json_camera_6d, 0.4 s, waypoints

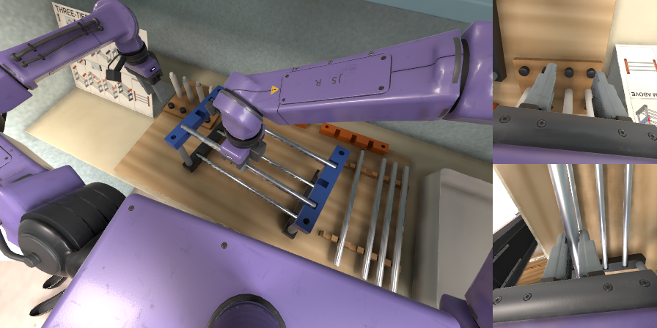R -8 -3 486, -2 43 90, 55 -75 37, 15. L -291 -229 625, 0 44 90, -84 -49 24, 49. Base. Head 20 64. Camera 634, 0 -44 -90
{"right": {"position": [-0.008, -0.003, 0.486], "rotation": [-0.832, -0.509, 0.223, 0.555, -0.746, 0.368], "gripper": 0.015}, "left": {"position": [-0.291, -0.229, 0.625], "rotation": [-0.549, 0.750, -0.369, -0.836, -0.494, 0.241], "gripper": 0.049}, "base": [0.000, 0.000, 0.000], "head": [0.349, 1.115]}

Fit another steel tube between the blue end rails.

{"right": {"position": [-0.008, 0.002, 0.497], "rotation": [-0.832, -0.498, 0.246, 0.555, -0.746, 0.368], "gripper": 0.000}, "left": {"position": [-0.291, -0.229, 0.625], "rotation": [-0.549, 0.750, -0.369, -0.836, -0.494, 0.241], "gripper": 0.049}, "base": [0.000, 0.000, 0.000], "head": [0.349, 1.115]}
